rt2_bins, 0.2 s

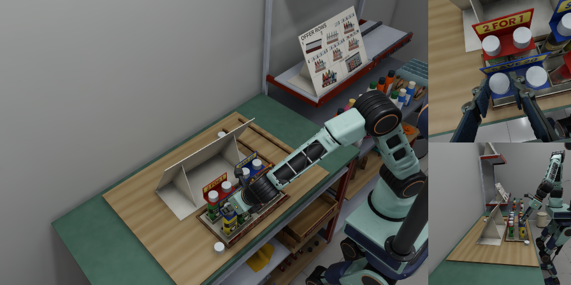R 393 419 174, 53 0 -85, 0 -100 0, 36. Base. Camera -187 918 1239, 56 -44 -70, -66 -75 -6

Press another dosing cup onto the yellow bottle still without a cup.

0 128 128 128 128 128 128 206 128 128 128
